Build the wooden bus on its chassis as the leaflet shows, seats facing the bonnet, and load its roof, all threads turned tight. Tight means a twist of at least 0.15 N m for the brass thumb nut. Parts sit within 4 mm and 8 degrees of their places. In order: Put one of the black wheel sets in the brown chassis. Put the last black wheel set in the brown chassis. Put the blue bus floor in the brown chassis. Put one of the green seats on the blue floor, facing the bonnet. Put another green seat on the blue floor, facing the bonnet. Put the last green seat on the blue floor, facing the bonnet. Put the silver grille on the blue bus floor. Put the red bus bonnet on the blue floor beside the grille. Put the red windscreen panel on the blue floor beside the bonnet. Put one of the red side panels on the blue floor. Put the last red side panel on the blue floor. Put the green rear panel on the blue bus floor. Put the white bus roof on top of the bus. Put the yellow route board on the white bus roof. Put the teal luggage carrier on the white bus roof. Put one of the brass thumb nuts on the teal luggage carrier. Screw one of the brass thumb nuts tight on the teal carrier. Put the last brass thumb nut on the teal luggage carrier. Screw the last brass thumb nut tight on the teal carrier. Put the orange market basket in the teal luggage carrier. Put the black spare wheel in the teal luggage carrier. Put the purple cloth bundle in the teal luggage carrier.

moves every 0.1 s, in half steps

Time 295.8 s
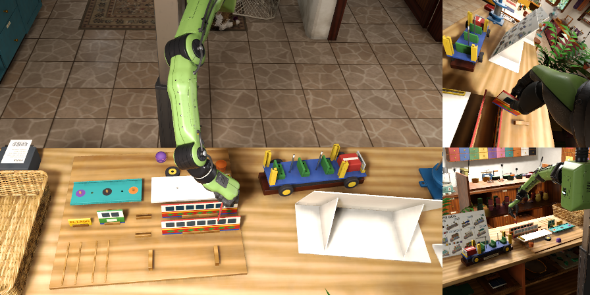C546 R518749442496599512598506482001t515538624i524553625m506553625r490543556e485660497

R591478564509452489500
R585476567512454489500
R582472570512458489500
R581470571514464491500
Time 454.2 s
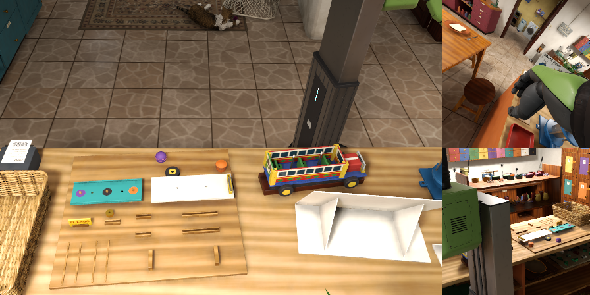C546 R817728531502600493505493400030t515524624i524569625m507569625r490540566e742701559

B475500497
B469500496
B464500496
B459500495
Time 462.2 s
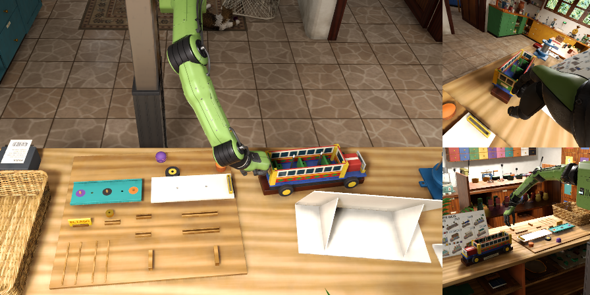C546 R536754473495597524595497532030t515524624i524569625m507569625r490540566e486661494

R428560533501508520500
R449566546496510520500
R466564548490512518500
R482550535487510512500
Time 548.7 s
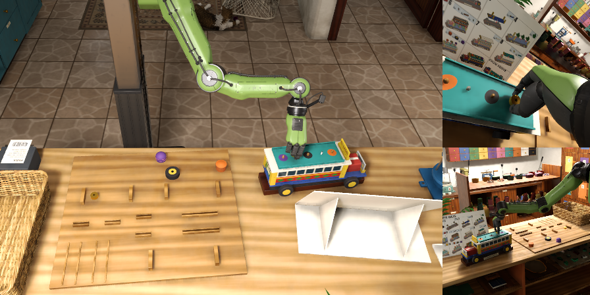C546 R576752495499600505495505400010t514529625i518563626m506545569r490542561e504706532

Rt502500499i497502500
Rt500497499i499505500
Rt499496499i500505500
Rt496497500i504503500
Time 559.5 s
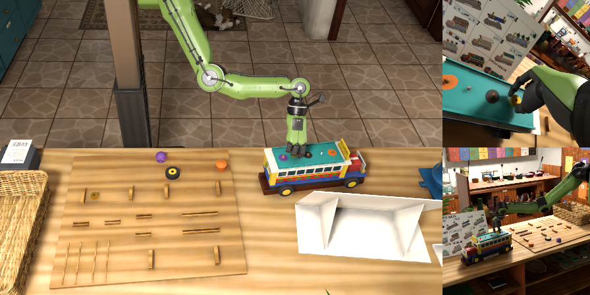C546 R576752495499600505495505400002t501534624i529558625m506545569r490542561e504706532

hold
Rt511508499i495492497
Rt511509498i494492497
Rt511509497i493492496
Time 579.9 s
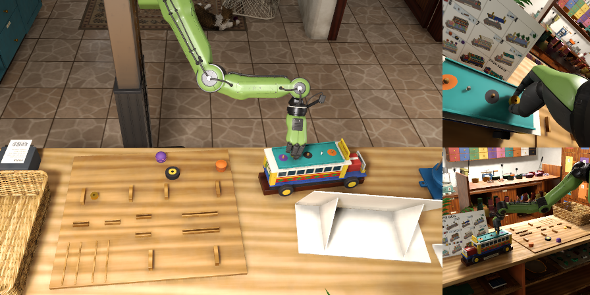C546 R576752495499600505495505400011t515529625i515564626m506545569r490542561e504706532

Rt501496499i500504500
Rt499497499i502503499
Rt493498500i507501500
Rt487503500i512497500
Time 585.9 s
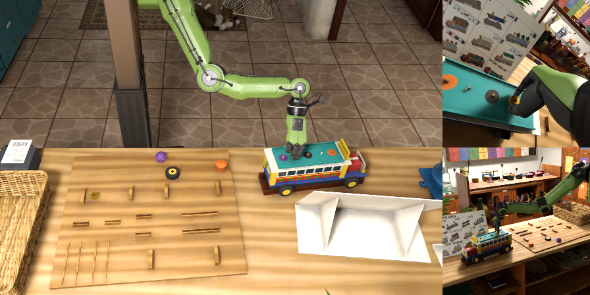C546 R576752495499600505495505400013t516528625i515566626m506545569r490542561e504706532

Rt494498500i506502500
Rt488502500i511498500
Rt486506500i514494500
Rt489508500i510493500
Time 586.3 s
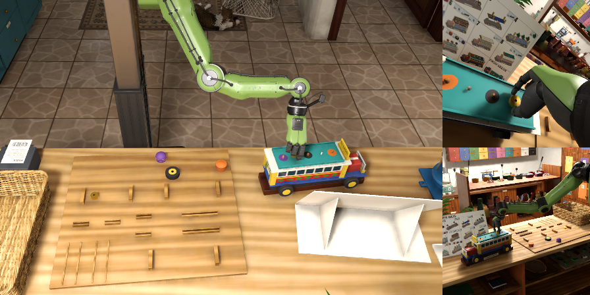C546 R576752495499600505495505400013t504528625i526566626m506545569r490542561e504706532

Rt497509499i503492499
Rt506512499i496489498
Rt510513498i493487496
Rt511508500i494491498
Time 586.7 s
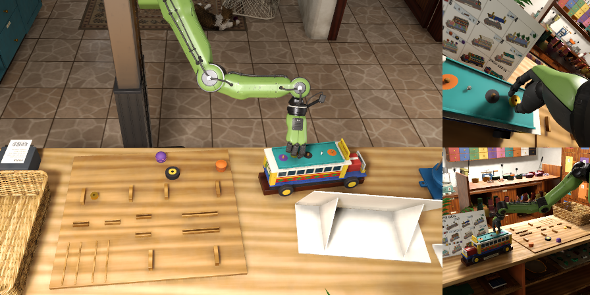C546 R576752495499600505495505400002t501535624i529558625m506545569r490542561e504706532

Rt511508499i495492497
Ri495492497
Rt512509497i495491496
Rt512509497i494491496
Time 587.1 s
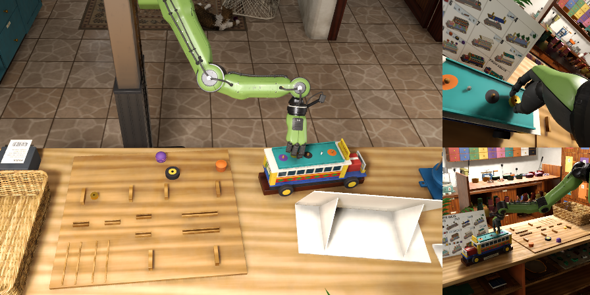C546 R576752495500600505495505400005t504533625i525560626m506545569r490542561e504706532

Rt512510497i494490496
Rt511512496i494489496
Rt510513496
Ri497488496
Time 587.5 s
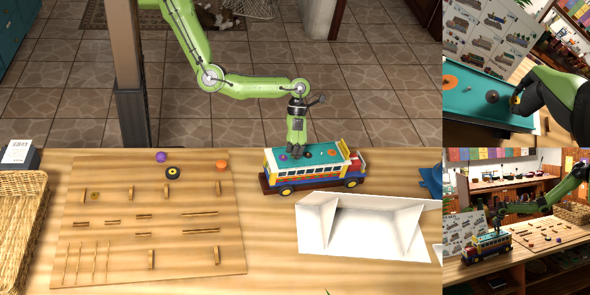C546 R576752495499600505495505400010t513529625i518564626m506545569r490542561e504706532

Rt502500500i497501500
Rt500497499i498504500
Rt499496499i500505500
Rt496497499i504503499
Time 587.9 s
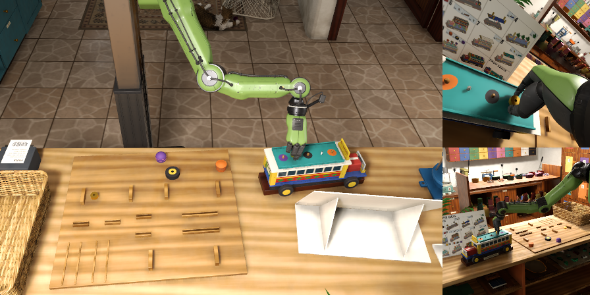C546 R576752495499600505495505400014t516527624i515567626m506545569r490542561e504706532

Rt490500500i510500500
Rt485505500i513495500
Rt486507500i512493500
Rt494508500i506492500
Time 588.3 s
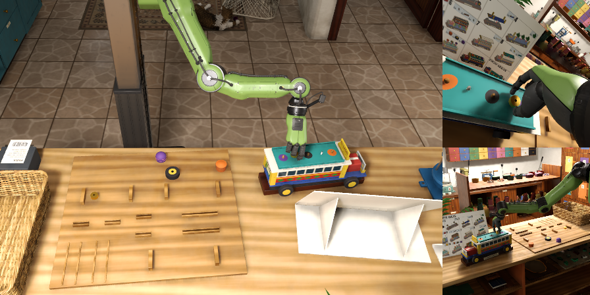C546 R576752495499600505495505400011t501529624i529564626m506545569r490542561e504706532

Rt503510500i498490499
Rt510513499i494487497
Rt512509499i494490497
Ri495492497
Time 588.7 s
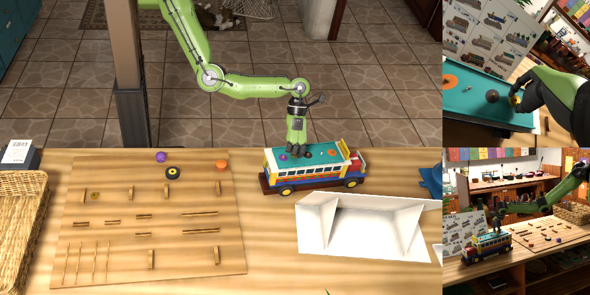C546 R576752495499600505495505400002t502534625i528557626m506545569r490542561e504706532

Rt511508499
Rt511509498i495492496
Rt511510497i494492496
Rt512511497i494492496
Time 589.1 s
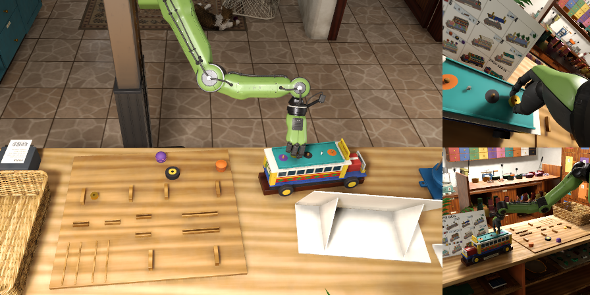C546 R576752495499600505495505400005t505532625i526560626m506545569r490542561e504706532

Rt512511496i494491496
Rt511512496i495489496
Rt509513496
Rt503500500i497501500
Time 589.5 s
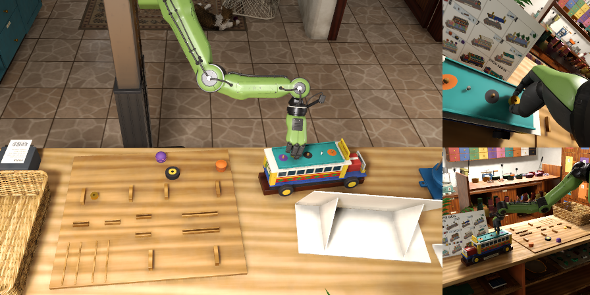C546 R576752495499600505495505400010t514530625i517563626m506545569r490542561e504706532

Rt501498500i498503500
Rt501496499i499505500
Rt499497500i502504500
Rt493498500i507501500
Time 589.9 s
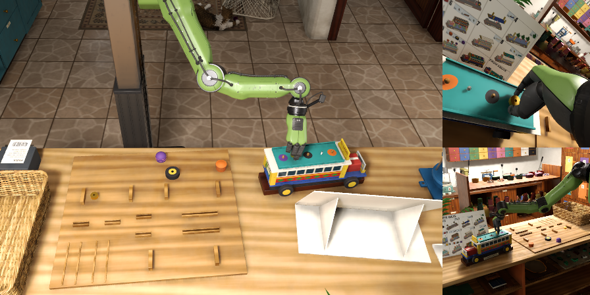C546 R576752495499600505495505400014t516527624i515567626m506545569r490542561e504706532

Rt487503500i512497500
Rt485507500i513494500
Rt491508500i509493500
Rt499509500i501491499
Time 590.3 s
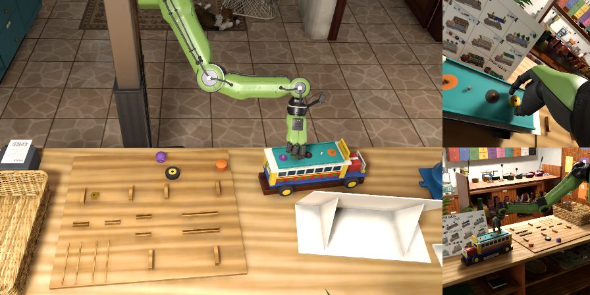C546 R576752495499600505495505400010t501529625i529564626m506545569r490542561e504706532

Rt507512498i495488497
Rt510513498i493487496
Rt511508499i495492498
Rt511507499
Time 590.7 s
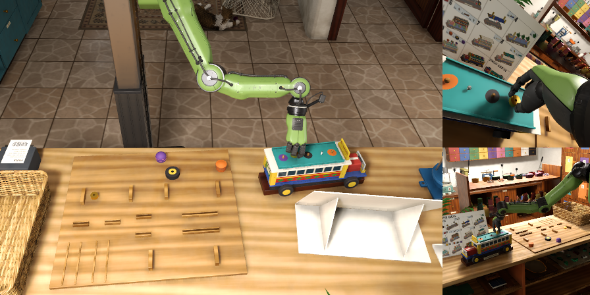C546 R576752495499600505495505400001t502535624i527558625m506545569r490542561e504706532

Rt512507499i495493497
Rt511508497i494492496
Rt512509497i494492496
Rt511511496i494491496
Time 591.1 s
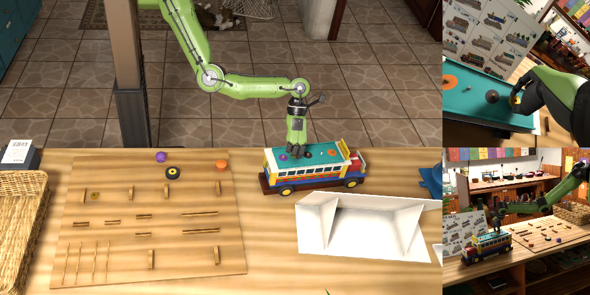C546 R576752495500600505495505400007t507531625i523561626m506545569r490542561e504706532

Rt511512496i495490496
Rt510513496i496489496
hold
Rt503499500i498502500
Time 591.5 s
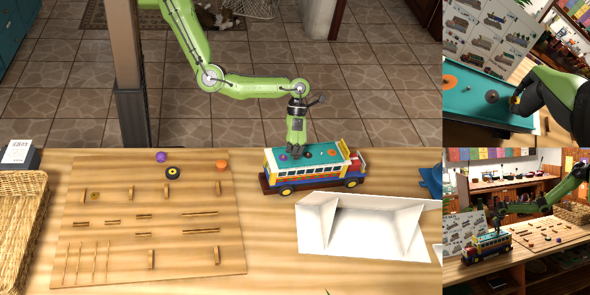C546 R576752495499600505495505400010t515530625i516564625m506545569r490542561e504706532

Rt501496500i499505500
Rt500496500
Rt495497500i504503500
Rt489501500i510499500
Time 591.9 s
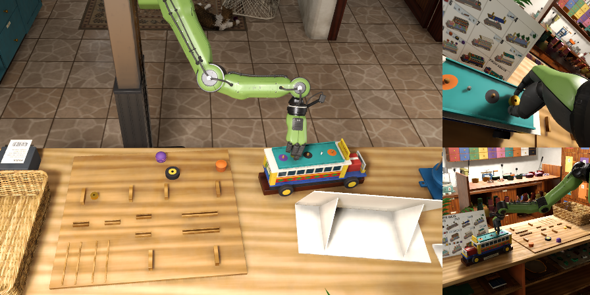C546 R576752495499600505495505400016t514526625i516568626m506545569r490542561e504706532

Rt486505500i514495500
Rt488507500i512493500
Rt496509499i504492499
Rt504511499i497489498
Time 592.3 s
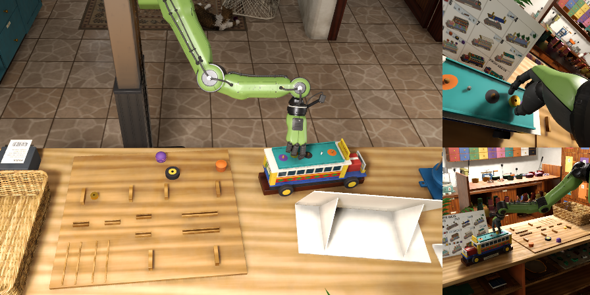C546 R576752495499600505495505400007t500532625i531562626m506545569r490542561e504706532

Rt509513498i493487497
Rt511508500i494491498
hold
Rt510508499
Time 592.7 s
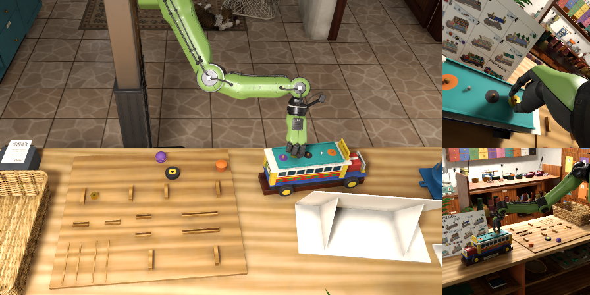C546 R576752495500600505495505400003t503534625i527559626m506545569r490542561e504706532

Rt510509498i496492497
Rt510509497i495492496
Rt511509497
Ri496491496
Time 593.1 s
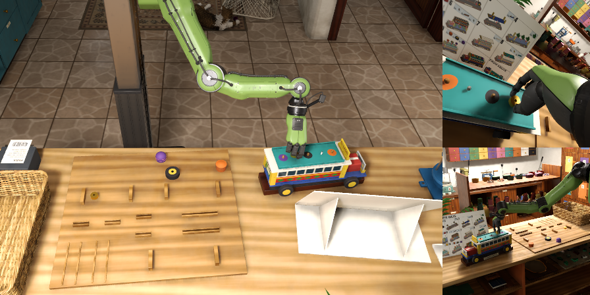C546 R576752495500600505495505400005t505532625i525561626m506545569r490542561e504706532

Rt510511497i496490496
hold
Rt502500500i499501500
Rt500497500i501503500
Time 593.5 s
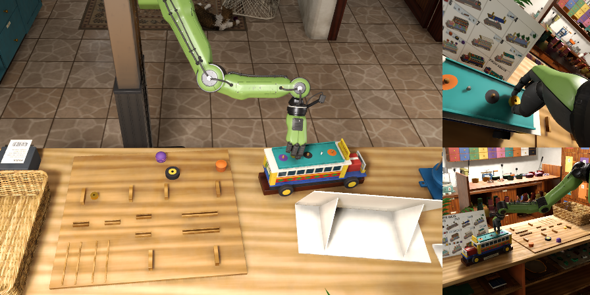C546 R576752495500600505495505400009t509530625i521563626m506545569r490542561e504706532

Rt499496500i502504500
Rt497498500i502503500
Rt495500500i505500500
Rt493504500i507497500
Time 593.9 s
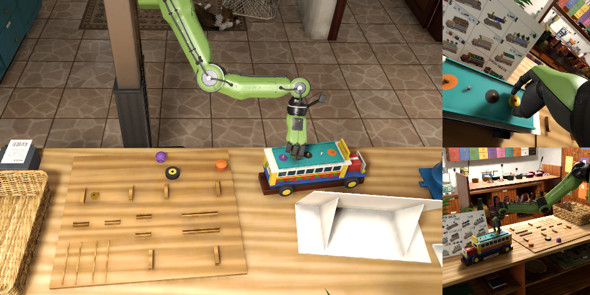C546 R576752495499600505495505400014t506527625i524567626m506545569r490542561e504706532

Rt493505500i507495500
Rt496506500i503494500
Rt503509499i498491498
Rt509512499i494488497
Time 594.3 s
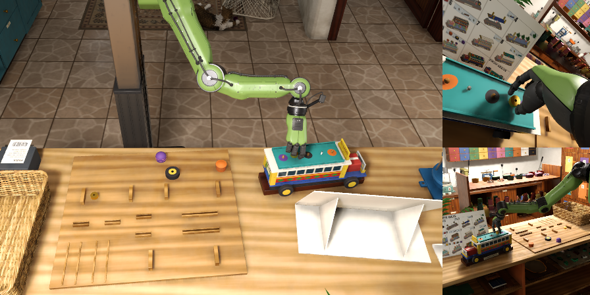C546 R576752495499600505495505400006t499532625i531561626m506545569r490542561e504706532

Rt510512498i493488496
Rt511508499i495492498
Ri496493498
hold
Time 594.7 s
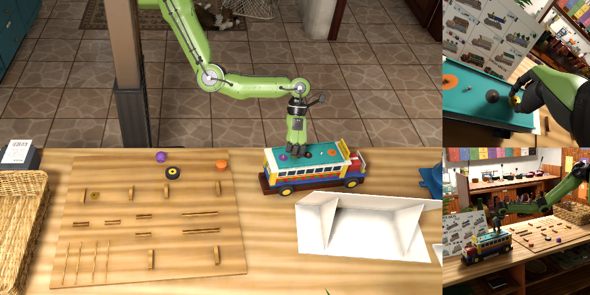C546 R576752495499600505495505400002t503534625i527558626m506545569r490542561e504706532

hold
Rt509509499
Ri496492497
hold
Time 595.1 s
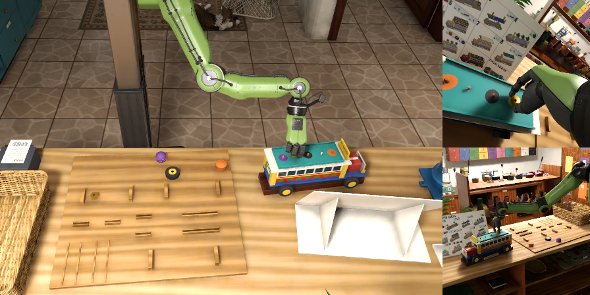C546 R576752495500600505495505400003t504533625i527559626m506545569r490542561e504706532

hold
hold
Rt504509498i498492497
Rt499502499i501499499
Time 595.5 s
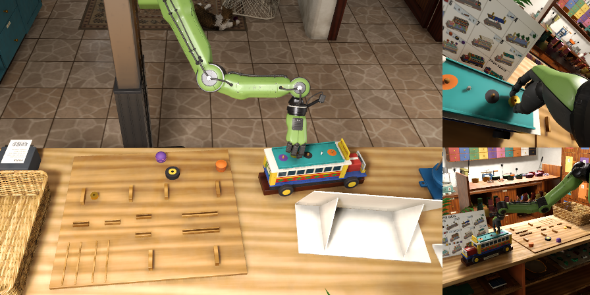C546 R576752495500600505495505400004t504533625i526560626m506545569r490542561e504706532

Rt496498499i504504500
Rt498497499i502505500
Rt503495500i498506500
Rt509494500i491506500
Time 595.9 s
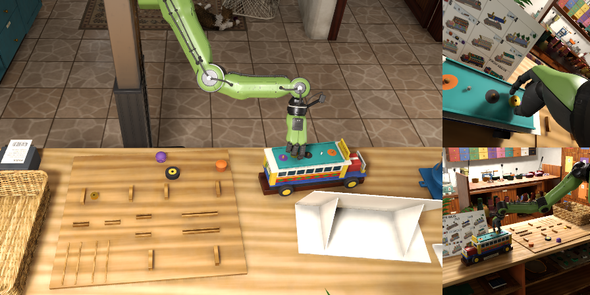C546 R576752495499600505495505400011t504529624i526565625m506545569r490542561e504706532

Rt512495500i488505500
Rt499501500i501500500
Rt501500500i499500500m500499503r500499501
Rt504499500i497500500m500499505r500499504
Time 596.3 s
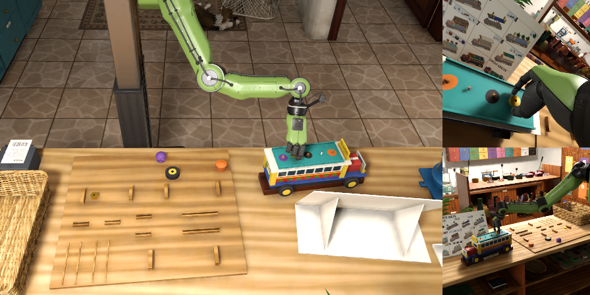C546 R576752495499600505495505400014t508527624i522568626m506545570r490542562e504706532

Ri493501500r500499504
Rt504506500i495497500r500499503
Rt501505500i498495500
Rt501505500i500494500
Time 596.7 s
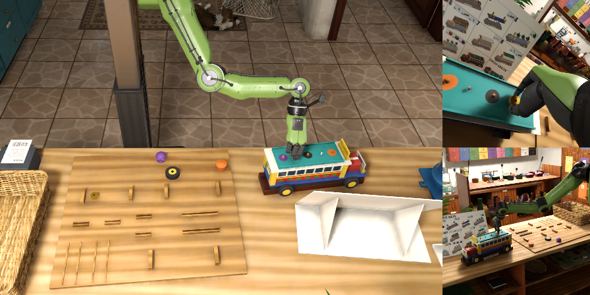C546 R576752495499600505495505400011t515529625i515566626m506544574r490540566e504706532

Rt500501500i500498500
Rt501505498i501494498
Rt501509497i501490497m500500497r500500497
Rt501512496i502487496
Rt501512497m500500497r500500497
Rm500500497r500500497
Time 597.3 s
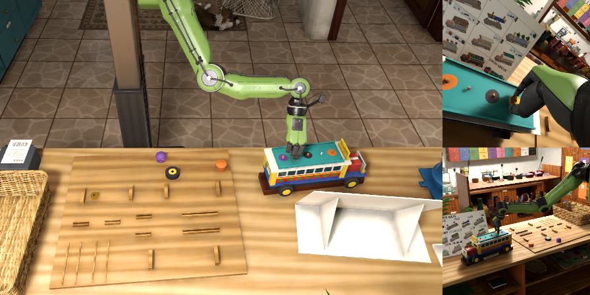C546 R576752495499600505495505400009t515530624i515565625m506544571r490540563e504706532

Rm500500497
Rm500500497r500500497
hold
Rm500500497r500501497
hold
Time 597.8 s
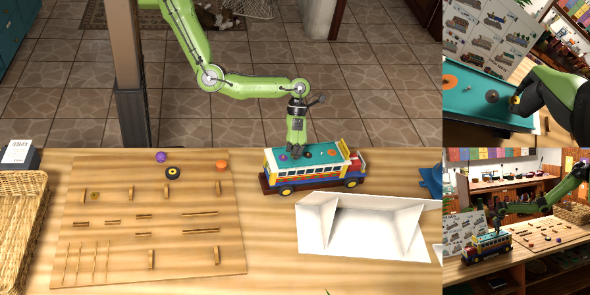C546 R576752495499600505495505400009t515530624i515565625m506544567r490540559e504706532

hold
Rm500500497r500501498
hold
hold
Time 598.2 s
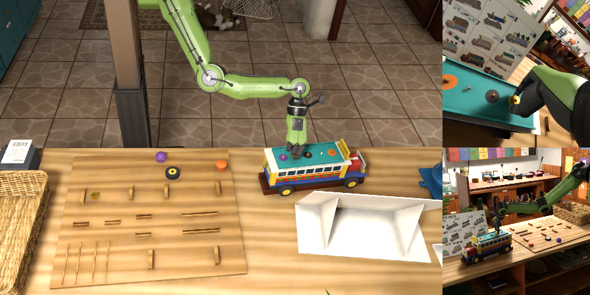C546 R576752495499600505495505400009t515530624i515565625m506544564r490542556e504706532

Rm500501499r500501499
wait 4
Rt501507498i501493498m500500501r500500501
Rt500496500i500504500m500500502r500499502
Rt498495500i501505500m500500503
Rt494497500i506503500r500499502
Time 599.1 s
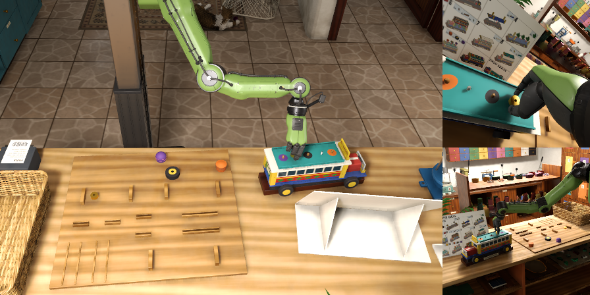C546 R576752495499600505495505400015t514527624i516568625m507545565r490542557e504706532

Rt488502500i511498500m500500502r500500502
Rt486506500i514494500m500499502r500500502
Rt490508500i510493500r500500502
Rt498509500i503492499m500500502
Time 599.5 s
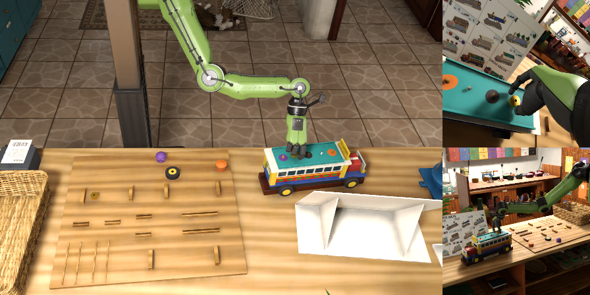C546 R576752495499600505495505400008t500531624i530564626m507544567r490542559e504706532

Rt506511499i496489498
Rt510512499i493487497r500500501
Rt511508499i494492498
Rt511508499m500500501
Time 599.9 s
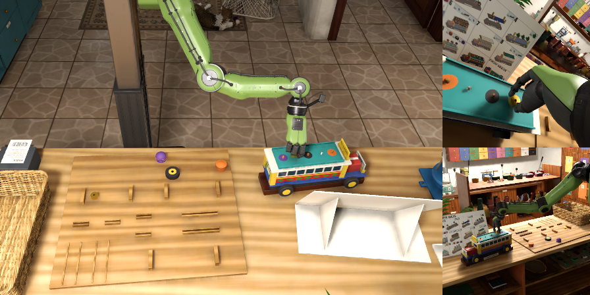C546 R576752495499600505495505400001t502535625i528558626m506545568r490542561e504706532

Rt511508498i495492496
Rt512509497i495492496
Rt512510497i494492496
Rt513510496i494491496
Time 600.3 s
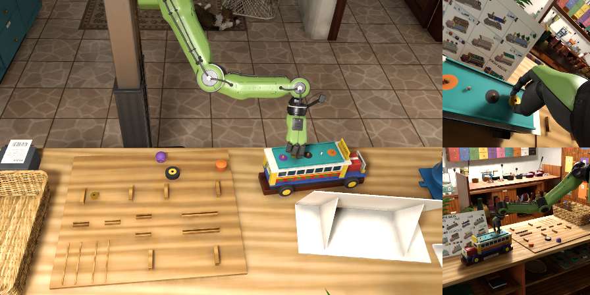C546 R576752495499600505495505400006t506532624i524561625m506545569r490542561e504706532

Rt513512496i494490496r500500501
Rt512513496i495489496
Ri497488497
Rt505500499i497501500
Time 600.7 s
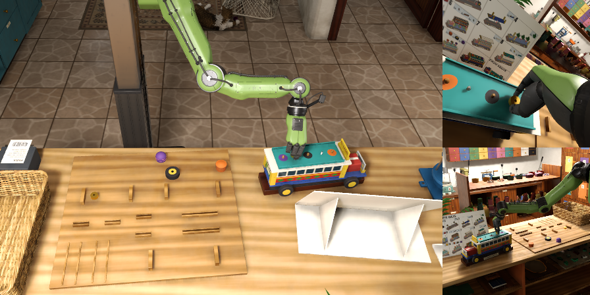C546 R576752495499600505495505400010t514530624i516564626m507545569r490542562e504706532

Rt504497499i499504500
Rt502496500i499505500
Rt497497500i503503500
Rt489500500i509500500
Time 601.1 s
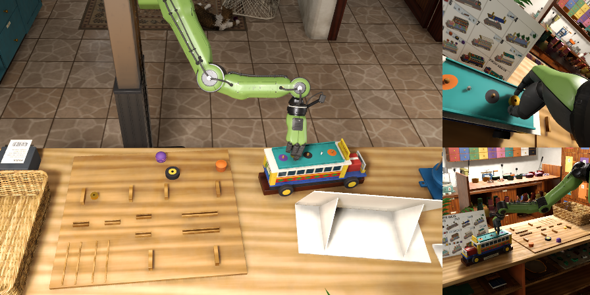C546 R576752495499600505495505400016t515526624i517569626m507545569r490542562e504706532

Rt485505500i514495500
Rt485508500i513493500
Rt494509500i507492499
Rt503511499i499490498
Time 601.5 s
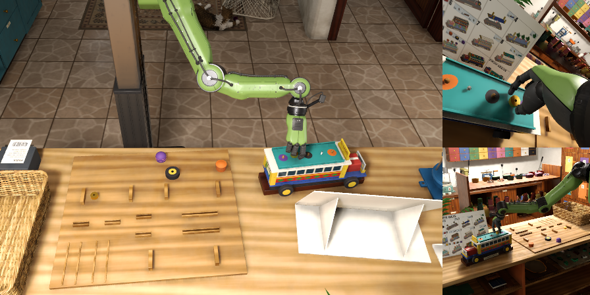C546 R576752495499600505495505400004t500534624i531561625m507545569r490542562e504706532

Rt510512499i494488497
Rt512509500i494490498
Rt511508499
Rt511508499i495492497
Rt511508498i494492496
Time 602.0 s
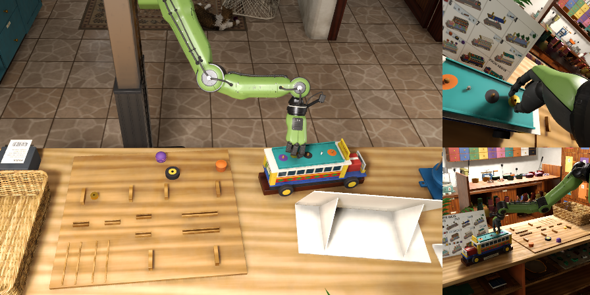C546 R576752495499600505495505400002t503535625i528559626m507545569r490542562e504706532

Rt512509497i493492496
Rt513509497i493492496
Rt514510496i494491496
Rt514512496i495490496
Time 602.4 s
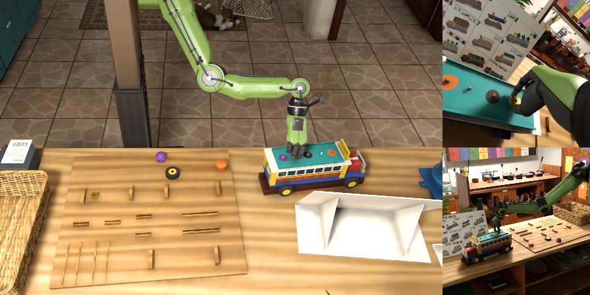C546 R577752495500600505495505400006t505532624i521562625m507545569r490542562e504706532

Rt514513497i497489497
Rt509500500i497502500
Rt508498500i498504500
Rt505496500i498505500
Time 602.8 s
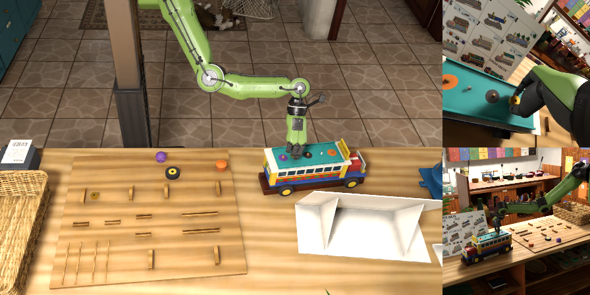C546 R576752495499600505495505400011t513529624i516565626m507545569r490542562e504706532

Rt500497500i500504500
Rt492499500i506501500
Rt486503500i512497500
Rt485507500i515493500
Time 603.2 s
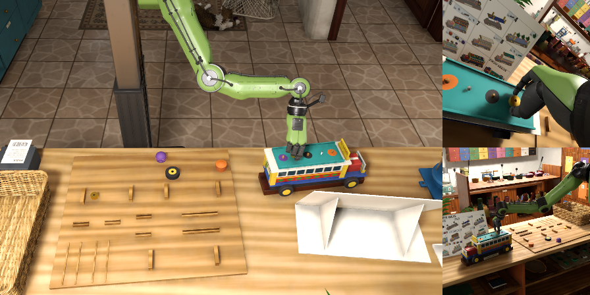C546 R576752495499600505495505400015t509527624i521568626m507545569r490542562e504706532

Rt491508500i510492500
Rt499510500i501491499
Rt507512499i495489497
Rt510513498i493488496
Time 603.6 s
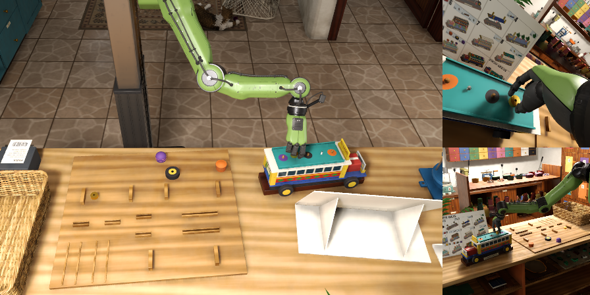C546 R576752495499600505495505400001t501535625i529558625m507545569r490542562e504706532

Rt511508499i495492498
Rt511507499
Rt512507498i495493497
Rt513508497i494493496
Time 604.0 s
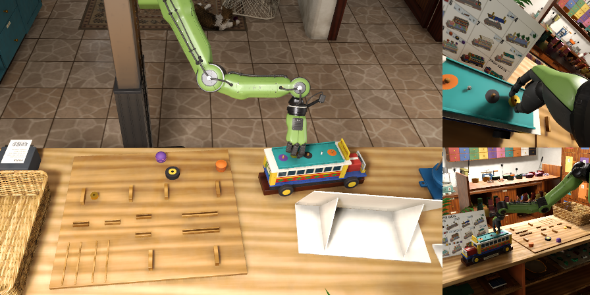C546 R576752495500600505495505400002t502535624i526558626m507545569r490542562e504706532

Rt514509497i494493496
Rt515510497i494492496
Rt515511497i494491497
Rt515512497
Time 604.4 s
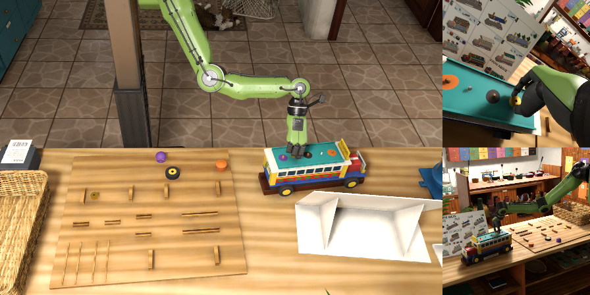C546 R577752495500600505495505400006t504532624i521561625m507545569r490542562e504706532

Rt514513497i497490497
Rt511510497i499492497
Rt509503499i498499499
Rt510496500i498506500
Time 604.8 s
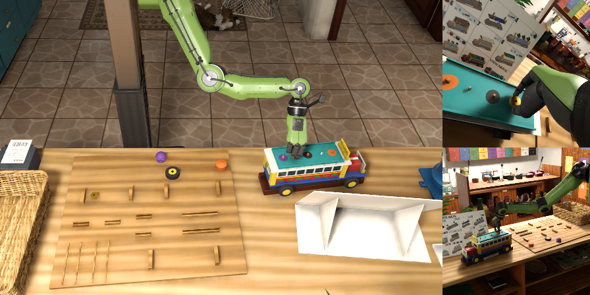C546 R577752495500600505495504400009t508530624i517563625m507545569r490542562e504706532

Rt509496500
hold
Rt500498500
Ri500501500
Rt500501500i500499500
